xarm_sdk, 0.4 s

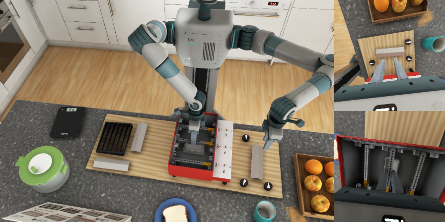R 597 24 1046, 20 0 -98, -98 1 -20, 15. L 606 352 1121, 0 0 -100, 100 -1 0, 32. Base. Camera 1288 76 2193, -59 -15 -79, -18 98 -5
right.set_servo_cartesian([597.2, 23.7, 1045.6, -168.7, 0.0, -90.5])
right.set_gripper_position(99)
left.set_servo_cartesian([606.2, 352.1, 1121.2, -180.0, -0.1, 89.7])
left.set_gripper_position(212)
base.move(0.0, 0.0, 0.0)

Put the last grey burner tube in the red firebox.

right.set_servo_cartesian([594.3, 21.3, 1033.4, -169.7, 0.2, -90.5])
right.set_gripper_position(0)
left.set_servo_cartesian([607.2, 350.0, 1121.3, -179.9, -0.2, 89.7])
base.move(-0.1, -0.1, 0.0)
